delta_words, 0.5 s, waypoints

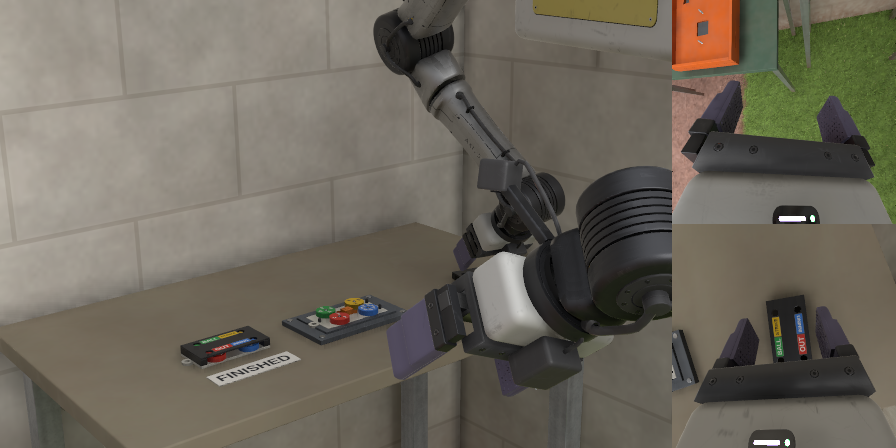R 228 511 1539, -31 68 67, 91 1 42, 72. L 83 302 669, -58 65 49, 81 37 46, 94. Base. Camera 566, -1 28 96, 100 3 0

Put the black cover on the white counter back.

R right 1 down 27 away 1 tipaway 0 L right 0
